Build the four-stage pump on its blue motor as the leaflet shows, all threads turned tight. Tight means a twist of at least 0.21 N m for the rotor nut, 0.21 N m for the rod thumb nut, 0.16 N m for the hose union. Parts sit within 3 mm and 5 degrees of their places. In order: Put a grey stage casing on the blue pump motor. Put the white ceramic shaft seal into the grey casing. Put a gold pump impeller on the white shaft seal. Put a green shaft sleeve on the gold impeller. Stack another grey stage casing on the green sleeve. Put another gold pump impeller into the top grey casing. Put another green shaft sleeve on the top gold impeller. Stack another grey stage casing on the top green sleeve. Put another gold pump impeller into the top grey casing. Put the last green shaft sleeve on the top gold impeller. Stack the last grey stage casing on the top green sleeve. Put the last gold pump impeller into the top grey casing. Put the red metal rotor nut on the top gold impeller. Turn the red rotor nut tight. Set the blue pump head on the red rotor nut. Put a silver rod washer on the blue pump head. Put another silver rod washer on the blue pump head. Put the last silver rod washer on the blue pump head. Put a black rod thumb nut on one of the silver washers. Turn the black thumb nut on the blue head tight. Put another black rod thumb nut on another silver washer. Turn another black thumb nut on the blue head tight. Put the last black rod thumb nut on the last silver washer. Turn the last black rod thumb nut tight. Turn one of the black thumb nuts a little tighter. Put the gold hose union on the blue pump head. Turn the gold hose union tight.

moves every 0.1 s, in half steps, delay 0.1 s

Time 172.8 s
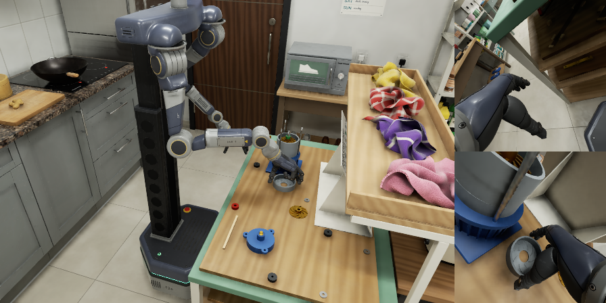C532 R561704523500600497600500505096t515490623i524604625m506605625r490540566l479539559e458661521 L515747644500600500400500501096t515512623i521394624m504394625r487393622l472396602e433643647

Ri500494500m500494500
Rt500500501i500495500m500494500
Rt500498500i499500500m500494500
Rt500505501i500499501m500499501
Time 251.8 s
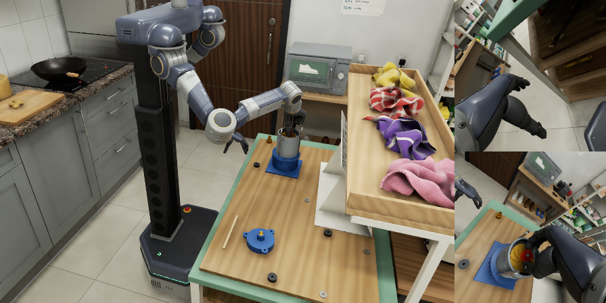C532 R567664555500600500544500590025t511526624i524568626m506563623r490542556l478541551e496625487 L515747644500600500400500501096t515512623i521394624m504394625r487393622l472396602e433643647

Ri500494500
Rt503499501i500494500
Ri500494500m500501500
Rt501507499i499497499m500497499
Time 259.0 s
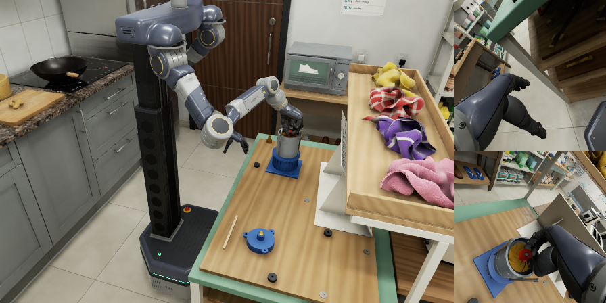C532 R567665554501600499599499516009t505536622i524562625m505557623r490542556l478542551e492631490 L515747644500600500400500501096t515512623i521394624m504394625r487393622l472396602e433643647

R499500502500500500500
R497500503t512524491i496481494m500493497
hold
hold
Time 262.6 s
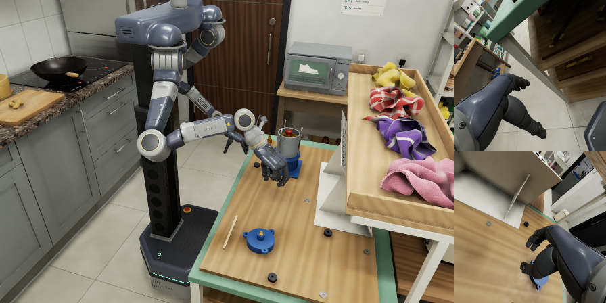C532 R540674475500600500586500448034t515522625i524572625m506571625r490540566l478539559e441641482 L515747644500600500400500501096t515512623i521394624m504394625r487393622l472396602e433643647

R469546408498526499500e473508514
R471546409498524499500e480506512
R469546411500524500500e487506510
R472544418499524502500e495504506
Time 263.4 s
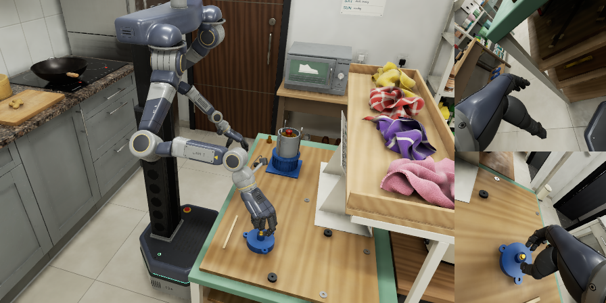C532 R530693444500600500567500426034t515522625i524572625m506571625r490540566l478539559e436643486 L515747644500600500400500501096t515512623i521394624m504394625r487393622l472396602e433643647

hold
hold
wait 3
R499498504
hold
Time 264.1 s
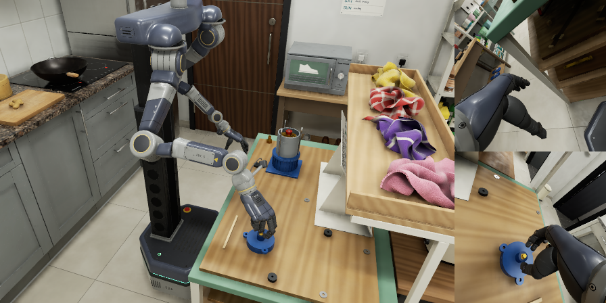C532 R530694444500600500567500426034t515522625i524572625m506571625r490540566l478539559e436644486 L515747644500600500400500501096t515512623i521394624m504394625r487393622l472396602e433643647

R500498503
hold
hold
R499504502
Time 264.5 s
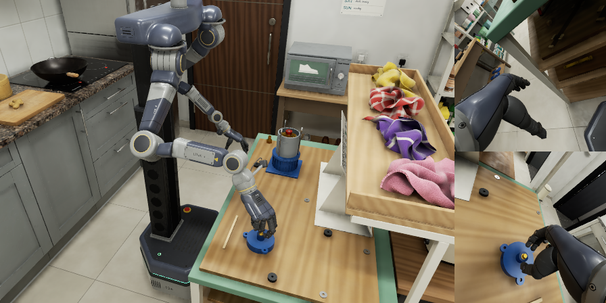C532 R530694444500600500567500426034t515522625i524572625m506571625r490540566l478539559e436644486 L515747644500600500400500501096t515512623i521394624m504394625r487393622l472396602e433643647

R499512502
R499520502
R499524502
R502522501
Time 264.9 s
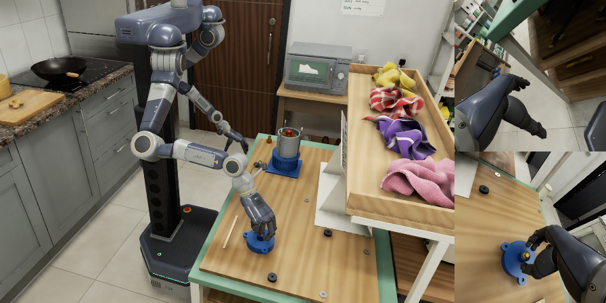C532 R530698444500600500567500426034t515522625i524572625m506571625r490540566l478539559e437645487 L515747644500600500400500501096t515512623i521394624m504394625r487393622l472396602e433643647

R502516501
R499508502
hold
hold
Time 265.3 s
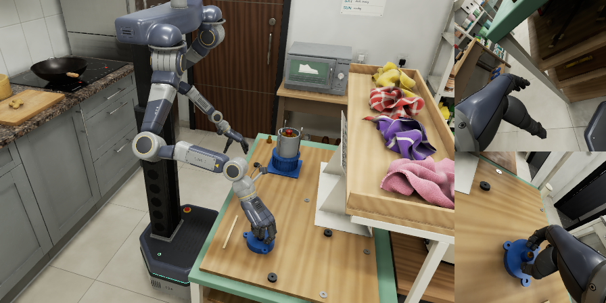C532 R530701444500600500567500426034t515522625i524572625m506571625r490540566l478539559e437646488 L515747644500600500400500501096t515512623i521394624m504394625r487393622l472396602e433643647

Rt500505500i500497500m500495500
Ri500496500
Rt500505500i500496500m500495500
Rt500505500i500496500m500495500
Rt500505500i500496500m500495500
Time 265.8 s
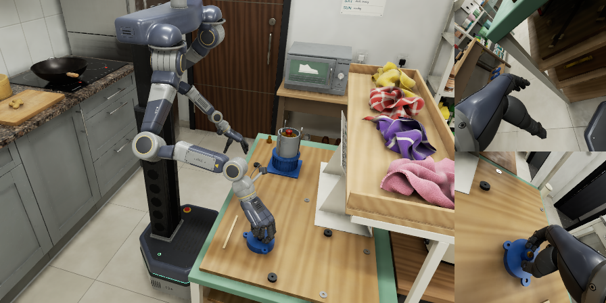C532 R530701444500600500567500426025t515527625i524568625m506566626r490540566l478539559e437646488 L515747644500600500400500501096t515512623i521394624m504394625r487393622l472396602e433643647

Rt499500500i500496500m500495500
Ri500496500m500499499
Ri500496500m500500499
Ri500495500
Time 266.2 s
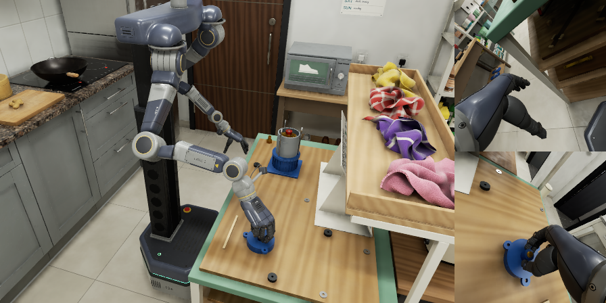C532 R530701444500600500567500426021t515527625i524562625m506563625r490540566l478539559e437646488 L515747644500600500400500501096t515512623i521394624m504394625r487393622l472396602e433643647

R499498502i500497500
Rt501510498i499497499m500496499r500500499l501500499
Rt502516496i499496498m500493498r500500497l501500497
Rm500494498
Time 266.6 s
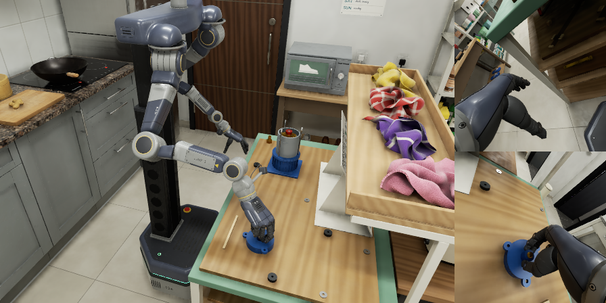C532 R530701444500600500567500426018t515529625i523561625m506563625r490540565l479539558e437646488 L515747644500600500400500501096t515512623i521394624m504394625r487393622l472396602e433643647

Rt502516495i499493497m500493497r500500497l501500497
Rt502518494i499492497m499491496r500500497l501500498
Rt501519494i499491497l500500498
Rr500500497l500500498
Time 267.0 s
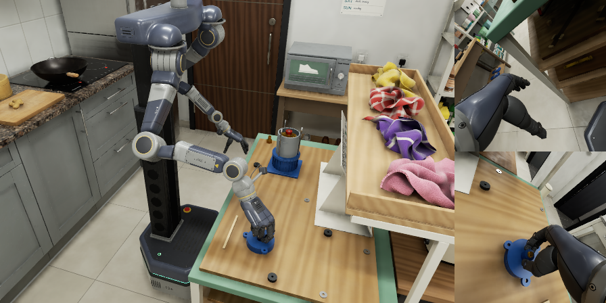C532 R530701444500600500567500426017t516530624i524561625m506562625r491540561l479539555e437646488 L515747644500600500400500501096t515512623i521394624m504394625r487393622l472396602e433643647

Rl500500498
Rm500491496r499500497l500501498
R499496502
R499484502
R499470504500498500500r500501499l500501499
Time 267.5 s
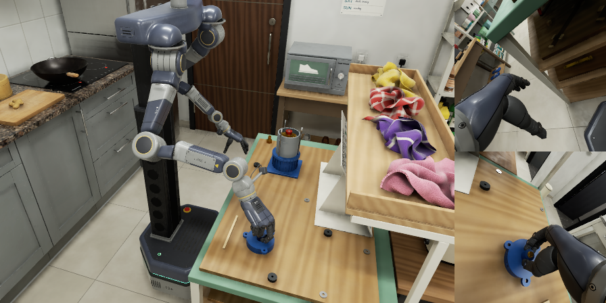C532 R530700444500600500567500426017t515530624i524560625m506562625r490540558l478540553e437645488 L515747644500600500400500501096t515512623i521394624m504394625r487393622l472396602e433643647

R505456519500494500500e494488488
R511446537500490500500t502521493i498491497m500490496l500501499e496488486
R518442561500484500500t502523492i498490497m500489495r500501499l500501499e498492490
R523442580500478500500t502526490i497489496m500488494e502494491
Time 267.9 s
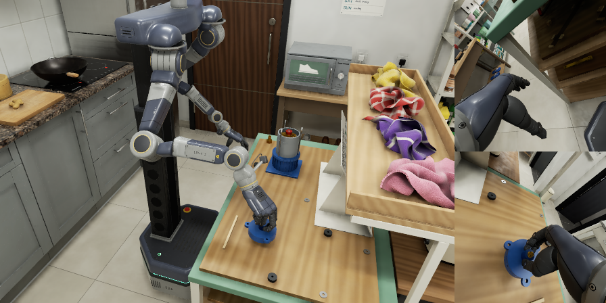C532 R533689452500600500573500431017t515530624i524560625m506562625r490541557l478541551e436643486 L515747644500600500400500501096t515512623i521394624m504394625r487393622l472396602e433643647

R526440588500476500500t502527490i497488496m499487494r500501499e509492489
R526442588500476500500r500502499e517490485
R527442587500474500500e522488482
R527442587500474500500e529486480
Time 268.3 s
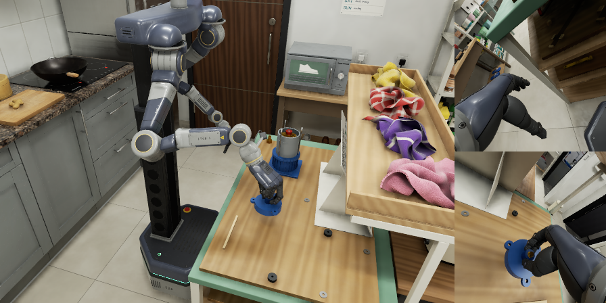C532 R539677471500600500584500446016t515530624i523561625m505562625r490543556l478542551e439642483 L515747644500600500400500501096t515512623i521394624m504394625r487393622l472396602e433643647

R527442587500476500500e536482478
R526442588500476500500e543482478
R525442587500476500500e550480476
R525442587502476501500e557476477
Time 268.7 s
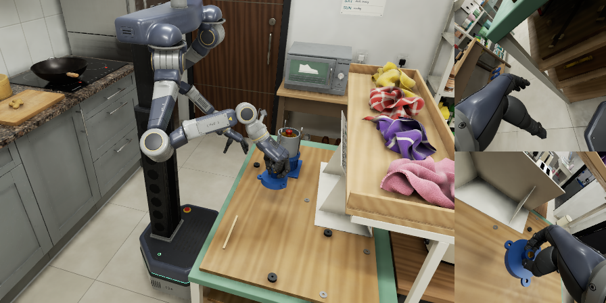C532 R544666487500600499592500461016t515530624i523561625m505562625r490543556l478542551e446639479 L515747644500600500400500501096t515512623i521394624m504394625r487393622l472396602e433643647

R526442585502476501500e565474480
R526442585500474500500e569472484
R526442588500474500500e574470488
R526442588501476498500e579466495
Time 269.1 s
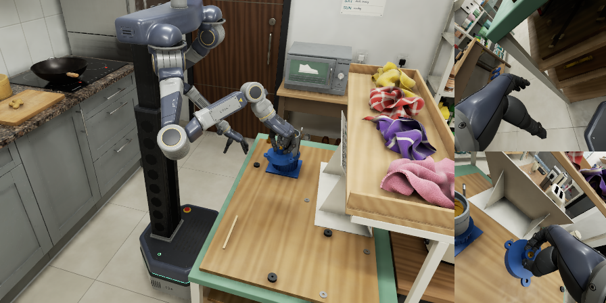C532 R551652509500600499598500482016t515530624i523561625m505562625r490543556l478542551e464631474 L515747644500600500400500501096t515512623i521394624m504394625r487393622l472396602e433643647

R526446588501476498500e578464502
R527452591500474500500e582466510
R528466595500474500500e580470519
R529480598500474500500e575476528
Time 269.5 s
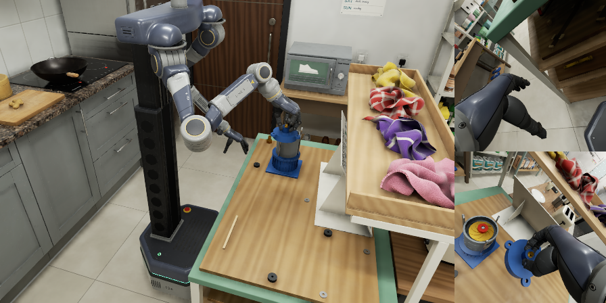C532 R557643526500600500600500498016t515530624i523561625m505562625r490543556l478542551e478625475 L515747644500600500400500501096t515512623i521394624m504394625r487393622l472396602e433643647

R530494599501476498500e569484535
R529506598501476498500e562490540
R525510587500478500500e553494540
R520510570500482500500e541496536
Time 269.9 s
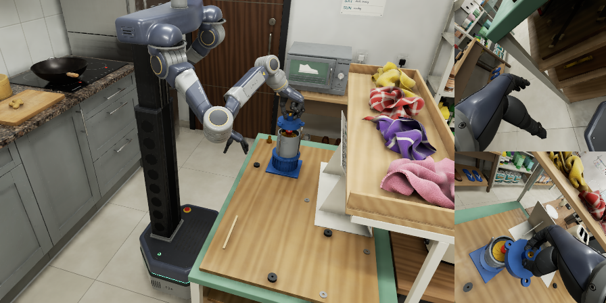C532 R564643550499600499598501519016t515530624i523561625m505562625r490543556l478542551e497621485 L515747644500600500400500501096t515512623i521394624m504394625r487393622l472396602e433643647

R512514543501490498500t501526490i499487495e519502521
R502518520501496498500
hold
R497502500
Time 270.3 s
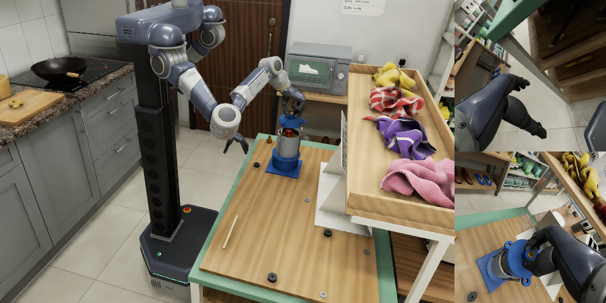C532 R566647556500600500597500524016t514530624i524560625m505562625r490543556l478542551e499622488 L515747644500600500400500501096t515512623i521394624m504394625r487393622l472396602e433642647

R498498499
hold
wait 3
R496498499
hold
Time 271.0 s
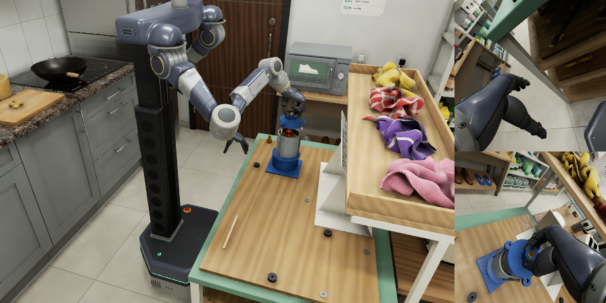C532 R566647556500600500597500524016t514530624i524560625m505562625r490543556l478542551e499622488 L515747644500600500400500501096t515512623i521394624m504394625r487393622l472396602e433643647

hold
hold
R497496500501498498500
hold
R497498500500498497500
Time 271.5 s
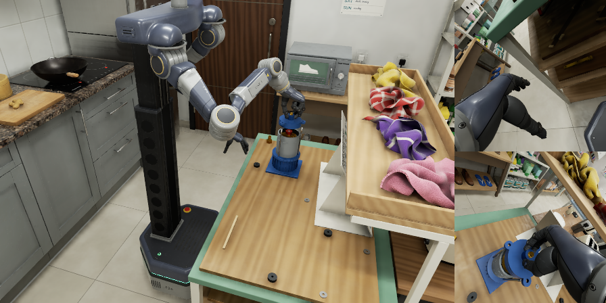C532 R566647555500600501597499525016t514530624i524560625m505562625r490543556l478542551e498622487 L515747644500600500400500501096t515512623i521394624m504394625r487393622l472396602e433643647

R496500502500498497500
R496504502501498498500
R497508500
R498512499
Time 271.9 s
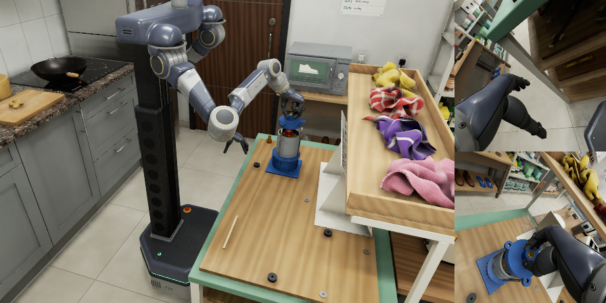C532 R566648556502600501597498526016t514530624i524560625m505562625r490543556l478542551e497623487 L515747644500600500400500501096t515512623i521394624m504394625r487393622l472396602e433643647

R498514499
R497516500
R497516500
R497518500
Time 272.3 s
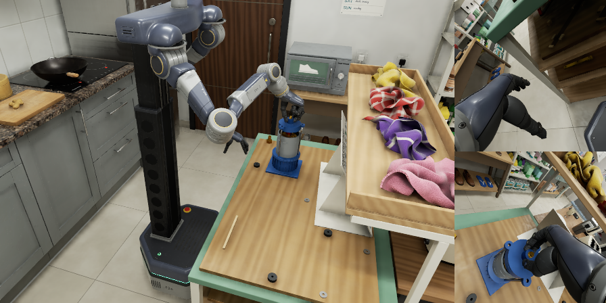C532 R566652556502600501597498526016t514530624i524560625m505562625r490543556l478542551e496626488 L515747644500600500400500501096t515512623i521394624m504394625r487393622l472396602e433643647

R497520500
R497520500
R497518500t502520493i497491496m500489495
Rt501507498i499497499m500496499
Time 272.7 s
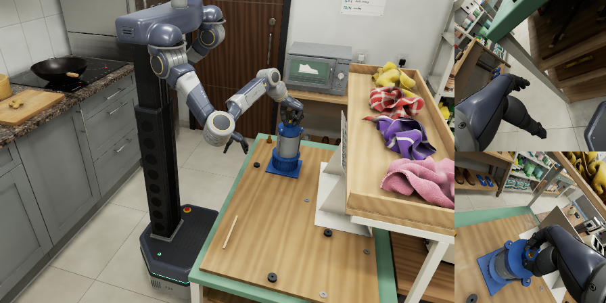C532 R566657556502600501597498526016t514530624i524560625m505562625r490543556l478542551e494628488 L515747644500600500400500501096t515512623i521394624m504394625r487393622l472396602e433643647

R497500500t500499500i500501500m500501500
Rt500498500i501502500m500502500
Rt500497500i501503500m500503500
Rt500496500i500504500m500504500
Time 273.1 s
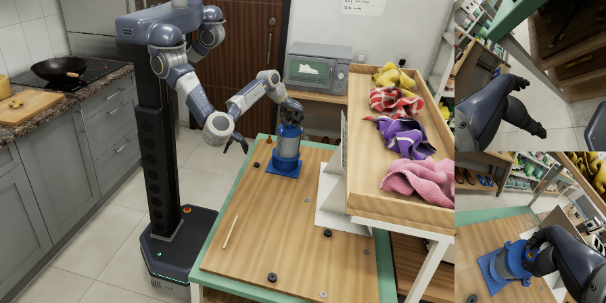C532 R566657556502600501597498526021t514528624i524562625m505565625r490543556l478542551e494628488 L515747644500600500400500501096t515512623i521394624m504394625r487393622l472396602e433643647

Rt500494500i500508500m500507500r500498504l501498502
Rm501505500l500499503
R500500500i499505500r500498507l501498506
Rt501499500r500500504l500499504
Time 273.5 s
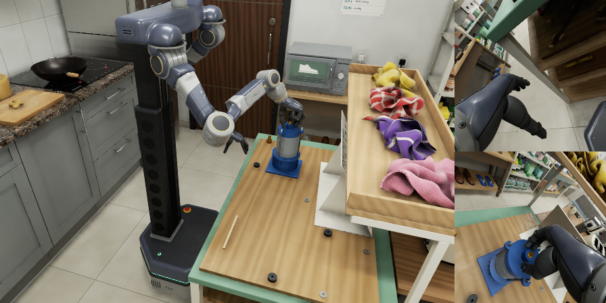C532 R566657556502600501597498526034t514522624i524570625m506571625r490541560l478540554e494628488 L515747644500600500400500501096t515512623i521394624m504394625r487393622l472396602e433643647

Rt501500500r500500502
Rr500500502l500500502
hold
Rr500500502
Rr500500502l501500501
R497498500
R497494500r500499501l500500501
R497492500
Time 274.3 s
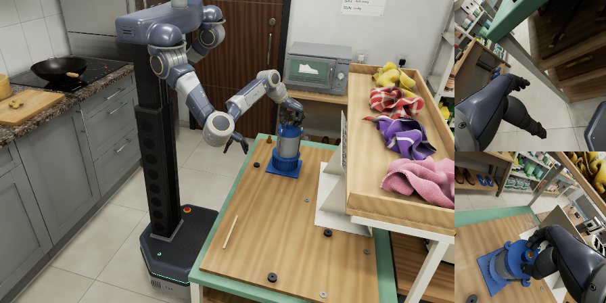C532 R566657556502600501597498526034t515522624i523571625m506571625r490541565l479539559e494628488 L515747644500600500400500501096t515512623i521394624m504394625r487393622l472396602e433643647

hold
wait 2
Rt500499500i500502501
Rt500492502i499511503m500491494
Rt500480502i496521502m499476477
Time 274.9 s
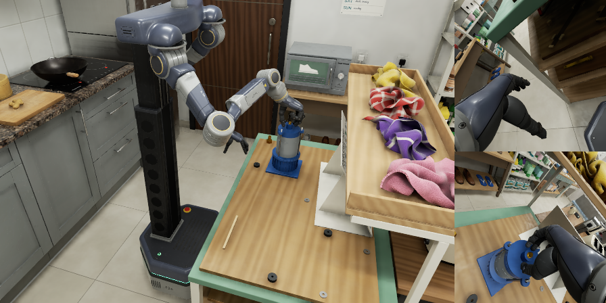C532 R566656556502600501597498526035t515522624i523572626m506571625r490540566l478539559e494628488 L515747644500600500400500501096t515512623i521394624m504394625r487393622l472396602e433643647

Rt500473500i495529499m500475462
R497498500t500474497i494523496m499482458
Ri495514497m501486466
Rm501497489
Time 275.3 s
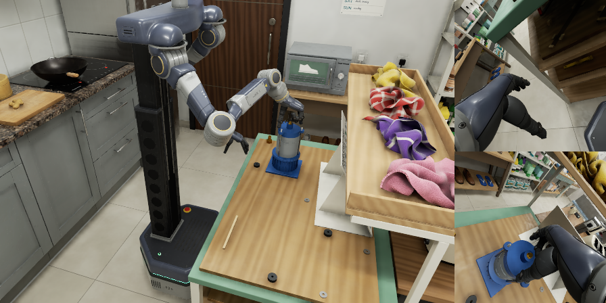C532 R566656556501600501597498526063t515495625i518601625m505545589r490540566l478539559e494628488 L516747644500600500400500501096t515512623i521394624m504394625r487393622l472396602e433643647

Rm501499495
hold
R500492500
R499480502e509484495
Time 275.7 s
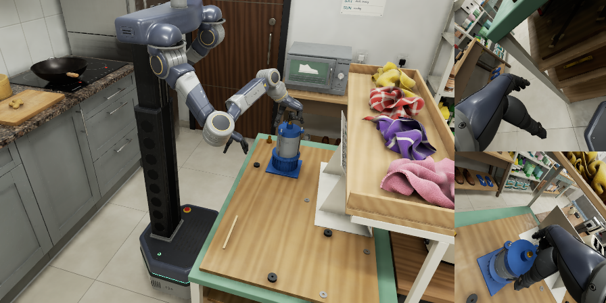C532 R566656556502600501597498526071t515488623i515604624m506543574r490540566l478539559e494628488 L515747644500600500400500501096t515512623i521394624m504394625r487393622l472396602e433643647

R493468497
R484462485
R472466462t500513501i499492501
R455478438t501516500i500488501
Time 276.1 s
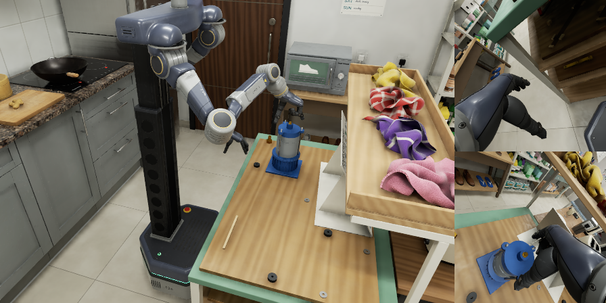C532 R564649553502600501597498526071t515488623i515604624m506543574r490540566l478539559e493625484 L515747644500600500400500501096t515512623i521394624m504394625r487393622l472396602e433643647

R443484421t500514498i500488500e425508452
R437486413t500510493e412504449
R435488411t501512486i500491488
R438492411t501511485i501488482
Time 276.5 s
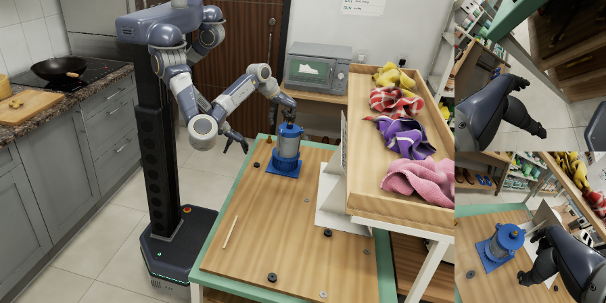C532 R554646538502600501597498526046t515505621i515590625m506543574r490540566l478539559e479626476 L515747644500600500400500501096t515512623i521394624m504394625r487393622l472396602e433642647

R440498412t501512489i501490484
R440504412499504502500t500510495i501491492
R438510414499508502500t500502499i500498498e395514500
R438516414499514502500t500505498i501493498m500500498r500501498l501500499e395514512
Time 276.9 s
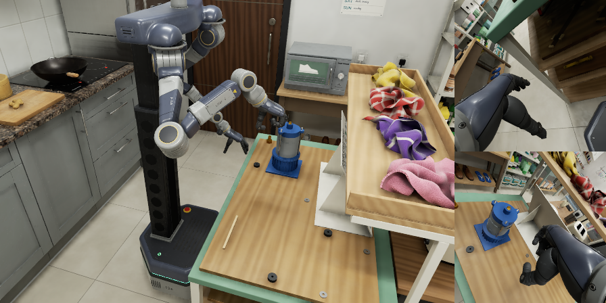C532 R539646516502600501597498524022t516522606i516575608m506543574r490540566l478539559e450631473 L515747644500600500400500501096t515512623i521394624m504394625r487393622l472396602e433643647

R440524415499516502500t500501500i500496500m500500501r500500501l501500500e399520526
R442530416499518502500m500500501r500500501e404522536
R442534416499518502500t501500501i500499501e411520543
R442534416502518501500t501503499i501496499m500500499r500500499e420516548
